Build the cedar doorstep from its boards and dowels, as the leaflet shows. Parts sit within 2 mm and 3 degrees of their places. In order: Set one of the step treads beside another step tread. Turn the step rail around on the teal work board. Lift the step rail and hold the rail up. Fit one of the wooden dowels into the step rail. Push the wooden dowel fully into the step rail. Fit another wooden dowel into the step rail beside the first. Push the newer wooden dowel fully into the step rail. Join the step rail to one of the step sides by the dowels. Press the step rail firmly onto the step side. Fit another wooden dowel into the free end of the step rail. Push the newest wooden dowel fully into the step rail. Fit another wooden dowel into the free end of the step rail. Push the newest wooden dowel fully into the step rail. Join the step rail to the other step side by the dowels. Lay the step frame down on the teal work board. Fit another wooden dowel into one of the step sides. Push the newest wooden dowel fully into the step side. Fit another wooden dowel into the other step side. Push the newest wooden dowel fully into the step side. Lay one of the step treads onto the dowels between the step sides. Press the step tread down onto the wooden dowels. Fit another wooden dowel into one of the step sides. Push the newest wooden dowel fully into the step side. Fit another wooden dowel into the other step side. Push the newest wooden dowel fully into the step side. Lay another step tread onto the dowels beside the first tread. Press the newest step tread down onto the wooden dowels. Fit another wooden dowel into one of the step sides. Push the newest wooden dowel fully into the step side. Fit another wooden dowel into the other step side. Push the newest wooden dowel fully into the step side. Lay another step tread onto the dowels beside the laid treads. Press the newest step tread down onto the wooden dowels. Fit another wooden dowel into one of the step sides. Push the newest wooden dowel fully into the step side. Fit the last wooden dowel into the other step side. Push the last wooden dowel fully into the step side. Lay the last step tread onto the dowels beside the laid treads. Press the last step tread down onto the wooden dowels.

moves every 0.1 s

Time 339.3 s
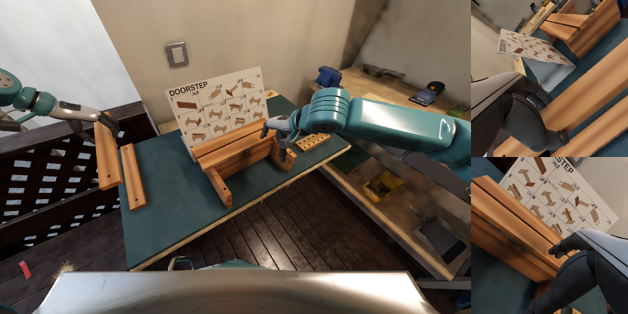C552 R531594337500600501458499591096t515488623i521602626m504606626e610550288 L390592345499600501413499450046t515484624i521423625m504423625e373545265 E500552

hold
hold
hold
B497498505
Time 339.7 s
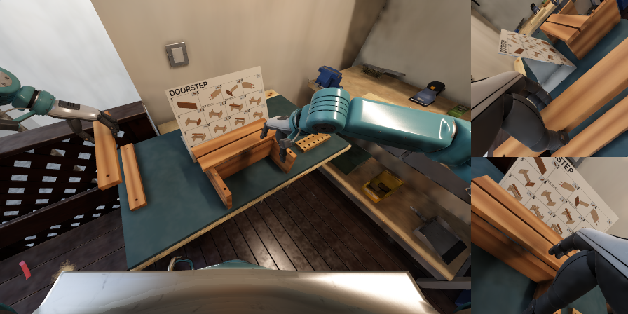C552 R531594337500600501458500591096t515488623i521602626m504606626e610550288 L390592345499600501413499450046t515484624i521423625m504423625e373545265 E500552

L500499500 B489494518
B479489536
B470485551
B465482559
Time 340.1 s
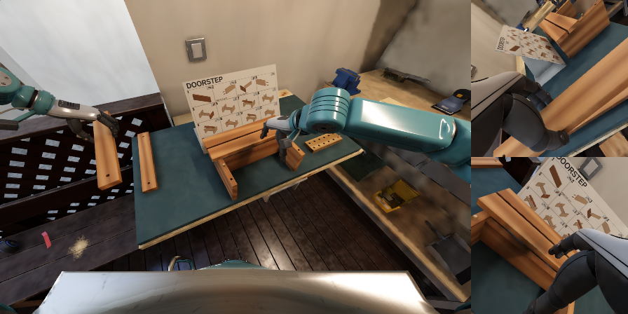C552 R531594337500600500458500591096t515488623i521602626m504606626e611550287 L390592345499600501413499450046t515484624i521423625m504423625e373544270 E500552

B465481559
B470483551
B478488538
B489494520
